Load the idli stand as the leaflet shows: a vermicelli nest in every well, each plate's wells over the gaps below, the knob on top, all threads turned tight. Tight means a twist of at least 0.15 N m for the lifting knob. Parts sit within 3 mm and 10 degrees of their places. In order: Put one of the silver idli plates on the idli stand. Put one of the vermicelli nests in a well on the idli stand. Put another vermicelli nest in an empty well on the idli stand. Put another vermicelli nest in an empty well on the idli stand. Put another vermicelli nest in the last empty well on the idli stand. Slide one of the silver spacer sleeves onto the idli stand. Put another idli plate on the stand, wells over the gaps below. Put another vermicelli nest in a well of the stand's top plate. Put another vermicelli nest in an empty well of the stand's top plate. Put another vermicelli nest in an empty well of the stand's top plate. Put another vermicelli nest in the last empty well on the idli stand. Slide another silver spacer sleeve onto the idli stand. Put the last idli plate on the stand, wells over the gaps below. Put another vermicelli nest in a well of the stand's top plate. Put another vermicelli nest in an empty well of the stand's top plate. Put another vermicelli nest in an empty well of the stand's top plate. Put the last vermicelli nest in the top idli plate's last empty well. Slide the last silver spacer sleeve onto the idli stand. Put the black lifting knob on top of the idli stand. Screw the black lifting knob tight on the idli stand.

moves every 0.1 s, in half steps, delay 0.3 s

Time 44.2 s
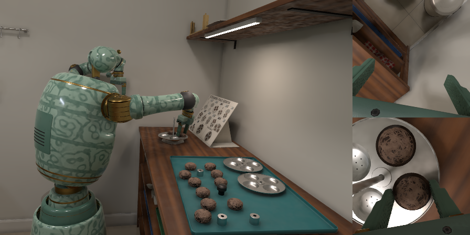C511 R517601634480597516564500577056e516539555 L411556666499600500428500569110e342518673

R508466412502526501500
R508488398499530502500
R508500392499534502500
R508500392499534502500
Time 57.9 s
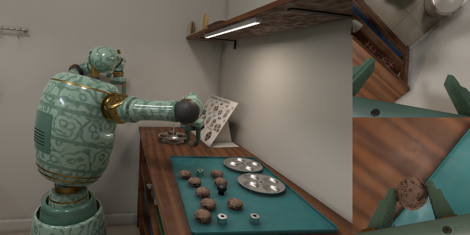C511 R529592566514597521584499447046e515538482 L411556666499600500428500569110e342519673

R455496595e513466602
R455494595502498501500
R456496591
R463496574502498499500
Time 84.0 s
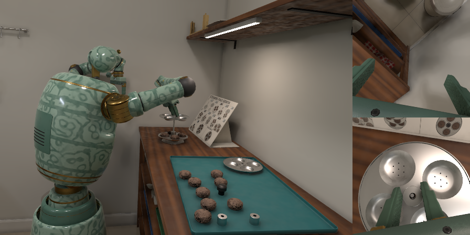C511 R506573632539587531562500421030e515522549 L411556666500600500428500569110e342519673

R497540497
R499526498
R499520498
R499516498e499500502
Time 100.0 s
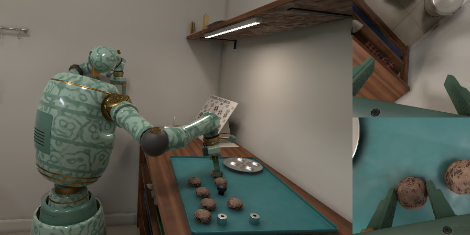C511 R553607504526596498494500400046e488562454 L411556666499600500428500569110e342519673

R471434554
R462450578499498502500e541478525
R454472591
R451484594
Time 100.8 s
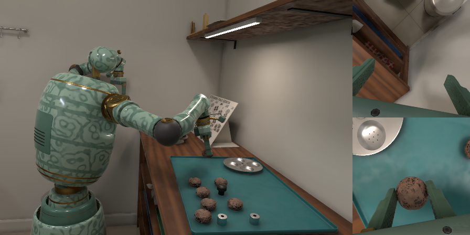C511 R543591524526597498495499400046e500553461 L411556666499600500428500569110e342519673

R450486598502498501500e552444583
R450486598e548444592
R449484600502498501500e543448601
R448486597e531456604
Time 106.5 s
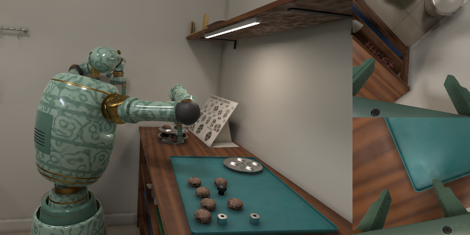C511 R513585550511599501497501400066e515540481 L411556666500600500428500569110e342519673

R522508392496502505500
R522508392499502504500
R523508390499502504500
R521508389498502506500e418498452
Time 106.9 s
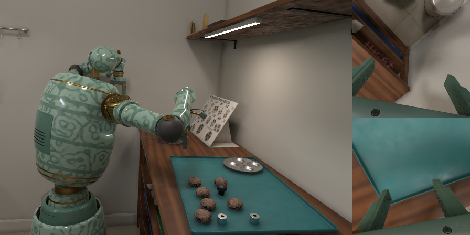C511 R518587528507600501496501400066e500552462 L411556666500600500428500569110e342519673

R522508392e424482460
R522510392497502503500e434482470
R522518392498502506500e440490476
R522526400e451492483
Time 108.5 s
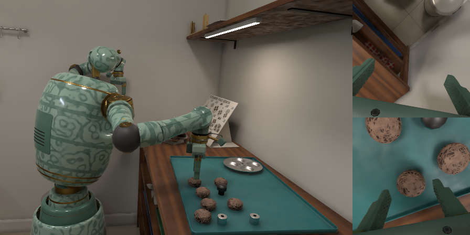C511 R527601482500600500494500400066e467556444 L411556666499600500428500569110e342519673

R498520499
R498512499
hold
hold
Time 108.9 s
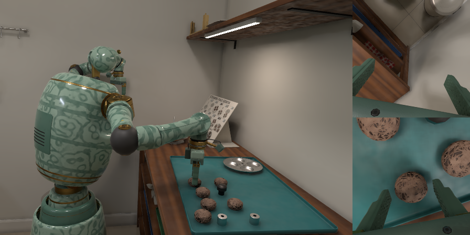C511 R526606482500600500494500400066e466558444 L411556666499600500428500569110e342519673

R500500500500500500477
hold
hold
hold
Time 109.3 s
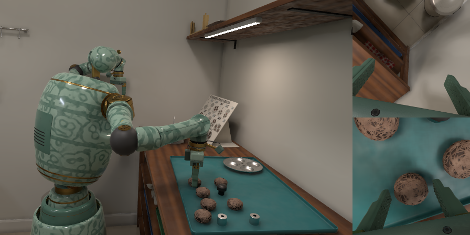C511 R526607482500600500494500400066e466559444 L411556666499600500428500569110e342519673

hold
hold
R500474500
R498448506e508486500
R496434532
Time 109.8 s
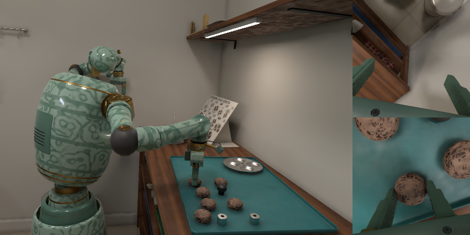C511 R526607482500600500494500400046e466559444 L411556666499600500428500569110e342519673

R495436563
R494454590500498500500
R490476603
R490488608e578504534
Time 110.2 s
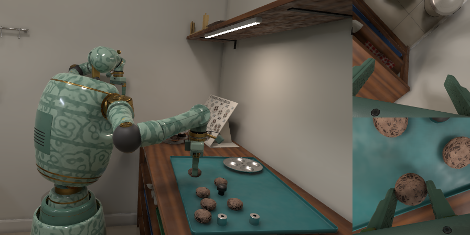C511 R526597486500600500494500400046e468556444 L411556666500600500428500569110e342519673

R490490610500498500500e583500542
R490488608e587488551
R490488610502498501500e585480559
R490488610
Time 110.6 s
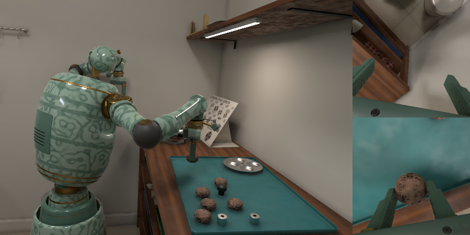C511 R524592508500600500495500400046e482554450 L411556666499600500428500569110e342519673

R490490608502498499500
R492488610
R491488612502498501500
R492490610502498501500e560460591
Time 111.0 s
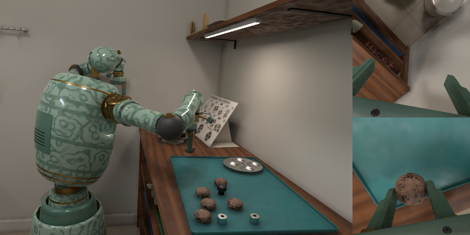C511 R522589531500600499496499400046e500550462 L411556666499600500428500569110e342519673

R492490610e552460599
R490488610502498499500e542464603
R490490610
R492490610
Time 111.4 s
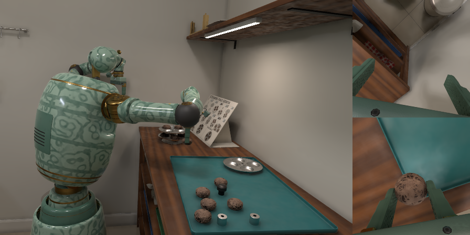C511 R520587554500600499498499400046e515542481 L411556666499600500428499569110e342519673

R492490608502498501500
R492488610
R490488608502498499500
R490488608
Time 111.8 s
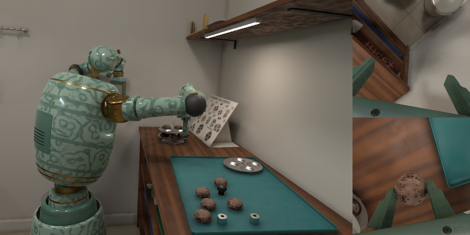C511 R518585578500600499499499400046e523536503 L411556666499600500428499569110e342518673

R491490606502498499500
R494492588
R495492563
R498494533
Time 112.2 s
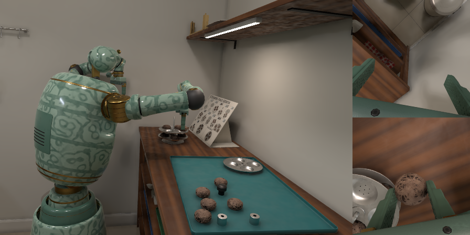C511 R516582600500600499500499400046e523533527 L411556666499600500428499569110e342518673

R501498511
hold
hold
R501506519
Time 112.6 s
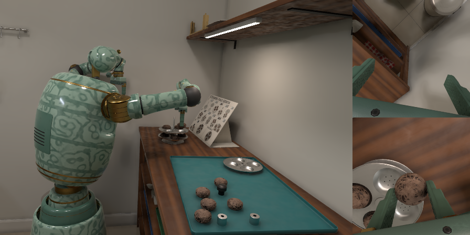C511 R515581612500600500501500400046e521532540 L411556666499600500428500569110e342518673

R499516537
R498524548
R501526546
R501524532
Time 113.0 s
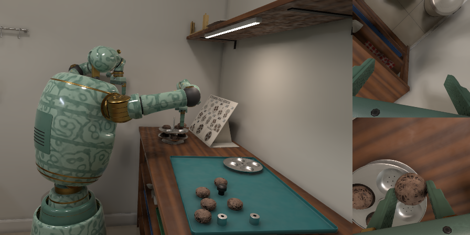C511 R516582615500600500501500400046e520532542 L411556666499600500428500569110e342519673

R500524515
R499524504
R498522501500498500510
R498512499
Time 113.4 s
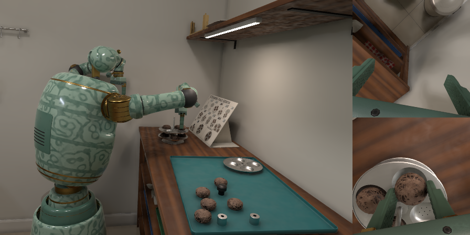C511 R516588623500600500500500400046e517535551 L411556666499600500428500569110e342519673

hold
R501498498
hold
hold
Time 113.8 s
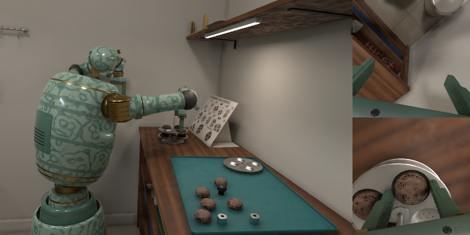C511 R516592623500600500501500400056e518537551 L411556666499600500428500569110e342519673

R498472499
R500448492501500498510
R509440463
R519452431501502496500
R526476406501502496500
R528496394499502496500
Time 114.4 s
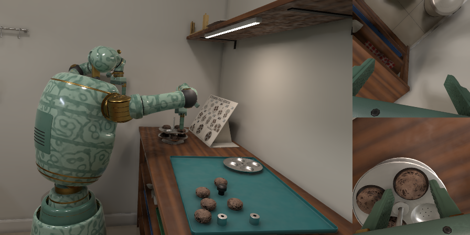C511 R516586623501600500501500400066e517534551 L411556666499600500428500569110e342519673

R529506390499502496500
R530508388498502493500
R530508388
R529508390497502495500
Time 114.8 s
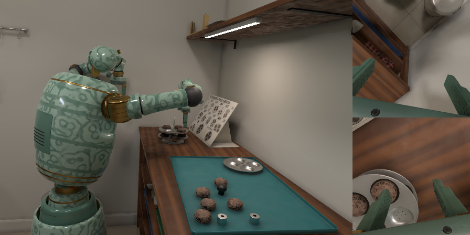C511 R521581605504600501500501400066e522531533 L411556666500600500428500569110e342519673

R529508390500502494500
R530510388500502494500
R530508388497502495500
R532508388497502495500
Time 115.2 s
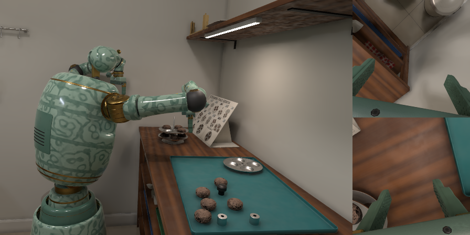C511 R527582582508600501499501400066e523533510 L411556666500600500428500569110e342519673

R532508388497502495500
R530508386498502493500
R530508388498502493500
R530510388498500493500
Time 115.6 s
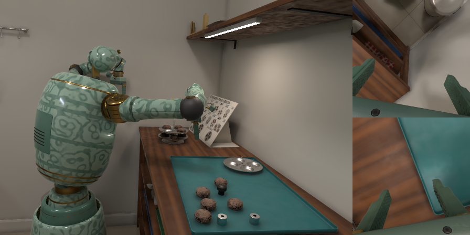C511 R534584559512599501498501400066e518538487 L411556666500600500428500569110e342519673

R529508390497500495500
R529508390497502495500e438546442
R532508388498502493500e439546446
R532510388498502493500
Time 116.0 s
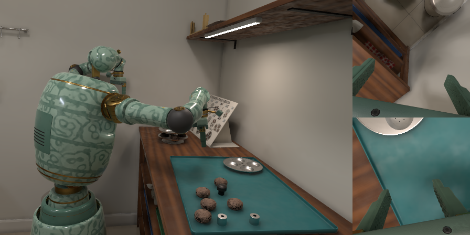C511 R540586535517599500497501400066e507547469 L411556666500600500428500569110e342519673

R530508388498502493500
R530508388498502493500
R530516388498502493500
R527524397
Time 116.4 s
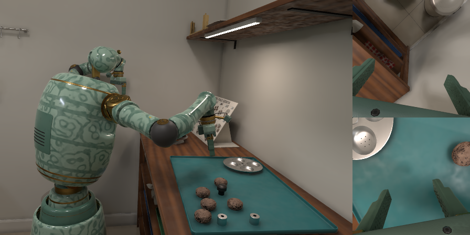C511 R547588512521598500496501400066e494555457 L411556666500600500428500569110e342519673

R519536429499502496500
R510544461
R504532487
hold
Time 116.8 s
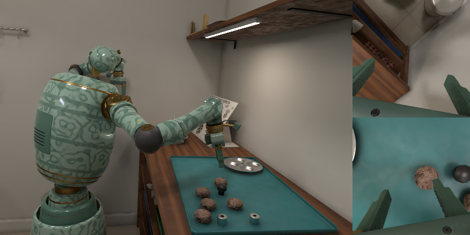C511 R553592490525597499495501400066e483559450 L411556666500600500428500569110e342519673

hold
hold
hold
R497514497
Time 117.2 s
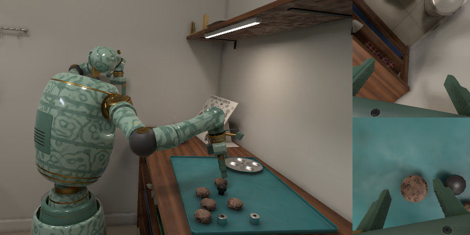C511 R554598485526597499494501400066e480561449 L411556666499600500428500569110e342519673

R495528496
R497530497
R498526499
R498524499
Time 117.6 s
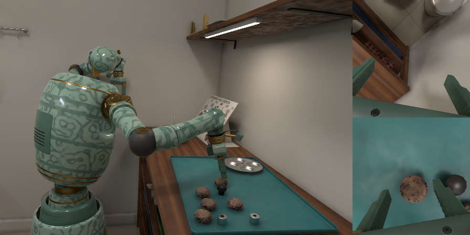C511 R554600485526597499494500400066e479561449 L411556666500600500428500569110e342519673

R498522499e496512501
R498514499498500499500e499508502
Re501506502
R498498499500500500500
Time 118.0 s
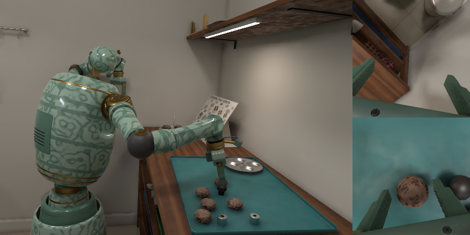C511 R554606485526597499494500400066e478563449 L411556666499600500428500569110e342519673

R498498499500500500477
hold
hold
hold
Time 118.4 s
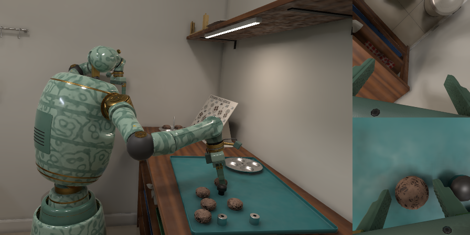C511 R553607484526597498494500400064e478564449 L411556666499600500428500569110e342518673

hold
R500500500500500500497
R500500500500500500497
R500498500500500500497
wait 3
R500476500
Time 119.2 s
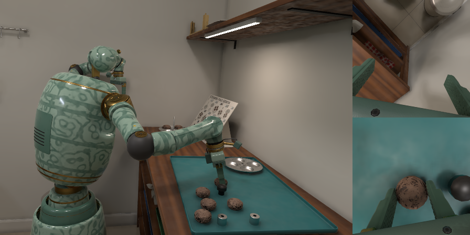C511 R553607485526597498494500400046e478564449 L411556666499600500428500569110e342519673

R496450505
R485436529
R473436555502498501500
R462454576e524488509
R454476589500496500500e529494515
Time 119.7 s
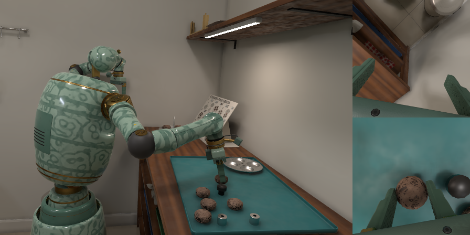C511 R553602485526596498494500400046e479562449 L411556666499600500428500569110e342519673

R455488595e538490520
R452490596499496502500e545486524
R452490596501496502500e551484530
R452490598502496501500e555480538
